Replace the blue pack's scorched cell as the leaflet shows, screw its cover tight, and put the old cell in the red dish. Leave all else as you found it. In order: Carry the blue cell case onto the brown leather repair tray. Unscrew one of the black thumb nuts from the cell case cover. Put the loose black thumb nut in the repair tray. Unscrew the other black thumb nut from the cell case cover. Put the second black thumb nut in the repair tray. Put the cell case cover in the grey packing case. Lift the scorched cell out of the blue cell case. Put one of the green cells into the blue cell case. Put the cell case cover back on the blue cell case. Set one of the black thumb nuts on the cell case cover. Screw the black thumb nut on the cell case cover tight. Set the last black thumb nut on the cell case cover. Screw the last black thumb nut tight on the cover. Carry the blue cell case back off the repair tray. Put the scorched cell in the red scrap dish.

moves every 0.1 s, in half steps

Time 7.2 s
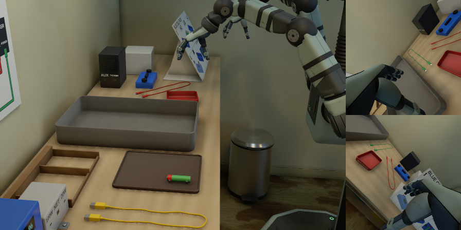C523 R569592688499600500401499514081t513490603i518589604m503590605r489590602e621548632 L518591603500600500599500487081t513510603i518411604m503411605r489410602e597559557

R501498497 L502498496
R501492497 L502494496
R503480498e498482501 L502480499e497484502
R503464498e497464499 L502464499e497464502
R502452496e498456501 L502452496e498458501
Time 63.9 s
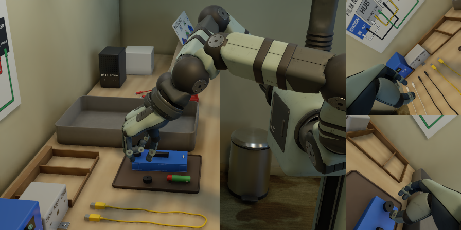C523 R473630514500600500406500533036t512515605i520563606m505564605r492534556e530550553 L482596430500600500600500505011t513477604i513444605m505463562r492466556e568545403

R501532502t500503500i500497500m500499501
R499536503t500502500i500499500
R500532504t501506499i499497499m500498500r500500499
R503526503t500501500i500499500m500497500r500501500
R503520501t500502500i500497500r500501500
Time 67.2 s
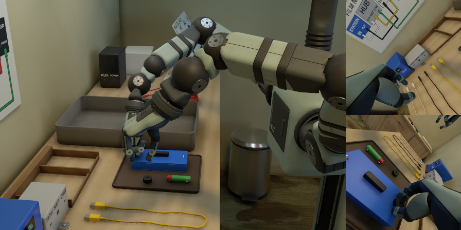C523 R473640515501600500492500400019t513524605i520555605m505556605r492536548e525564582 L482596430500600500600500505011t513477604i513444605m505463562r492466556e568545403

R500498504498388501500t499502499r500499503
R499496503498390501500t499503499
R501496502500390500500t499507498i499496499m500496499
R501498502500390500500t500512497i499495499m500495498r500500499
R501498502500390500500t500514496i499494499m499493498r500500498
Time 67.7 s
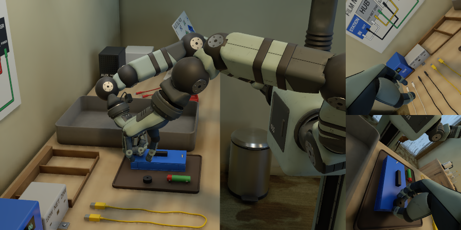C523 R472640515500600500583500445018t513524604i520554605m506555605r492535550e516571558 L482596430500600500600500505011t513477604i513444605m505463562r492466556e569545403

R501496502500390500500t500514496
R503496501502412499500t500507498i499497499m500497499
R504498500502454499500t500499500i500500499m501500500r500500501e499526458
R505498502500510500500t500499500i500501500m501501500
R506498504500568500500t500499500i500501500
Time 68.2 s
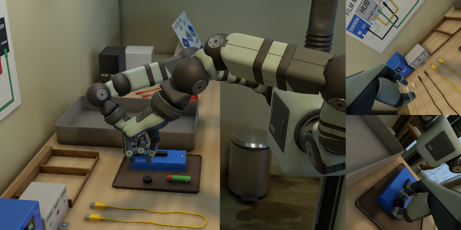C523 R472640515500600500598500480021t513522604i520555605m506556605r492535550e514579544 L482596430500600500600500505011t513477604i513444605m505463562r492466556e569546403

R506498504500602500500t500499500i500501500m500501500r500500501
R506498504500612500500t500499500i500502500m500502500
R504500500500612500500t500495500i500505500m500505500
R504500499500612500500t500492500i500508500m500509499r500499502
R504498499500612500500t500493500i500507500m500506500r500499503
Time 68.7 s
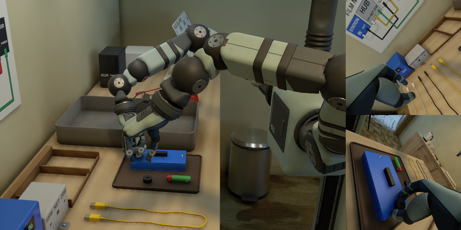C523 R473640515501600500530500405033t513517605i520561605m506564605r492534552e519567570 L482596430500600500600500505011t513477604i513444605m505463562r492466556e569546403

R504498499501612502500r500499504e535486587
R504498499501612502500r500500503
R502500499501610502500
R501500497501610502500
R500500496500612500500
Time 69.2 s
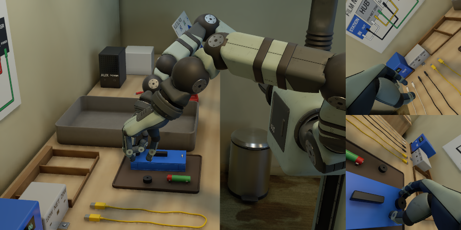C523 R473640515501600500431501428038t513514604i520564605m506565605r492534555e528562585 L482596430500600500600500505011t513477604i513444605m505463562r492466556e568545403

R499498496500614500500
R497498499503614501500e487470404
R499498496503612501500t500503500i500498500m499497500
R499498496501612502500t500505500m499498500
R499498498501588502500t500502500i500499500
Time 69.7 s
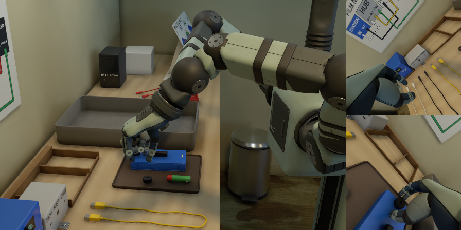C523 R473640514500600499403500523033t513517605i520562605m505563605r492534555e526555559 L482596430500600500600500505011t513477604i513444605m505463562r492466556e568545403

R502500499501544502500t500502500m500499500
Rt500507499i499497500m500496499r500500499
Rt499500500i500499500m500499500r500500501
hold
Rr500500501
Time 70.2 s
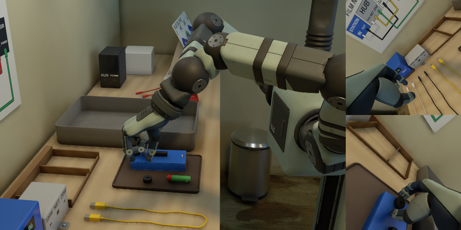C523 R473640514499600500406499533030t512518604i520561605m505561605r492534556e525555552 L482596430500600500600500505011t513477604i513444605m505463562r492466556e568545403

Rt500498500
R500500500
hold
hold
hold
R502498506501500497500t500503500i500497500m500497500
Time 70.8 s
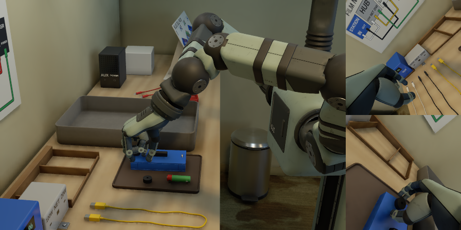C523 R472640514500600500406500533032t512517604i520561605m505562605r492534556e525555552 L482596430500600500600500505011t513477604i513444605m505463562r492466556e569546403

R501498508t500504500i500499500m500498500r500500499
Rt500501500m500499500
R501500504t500503500i500497500m500497500
Rt500504500i500496500m500495500
Ri500496500r500500501
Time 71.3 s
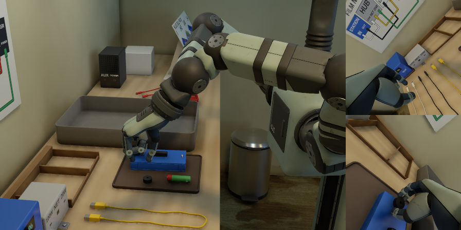C523 R472640515500600500406500533023t513522604i520557605m505557605r492534555e525555552 L482596430500600500600500505011t513477604i513444605m505463562r492466556e569546403

Rt500502500i499500500m500499500
Rt501505499i499498500m500498499r500500499
Rt501506498r500500497
R503498501500492500500t500504499
R503498501499452498500t500504499i500497499m500497499r500500498
R503500503497410499500t500505499r500500498
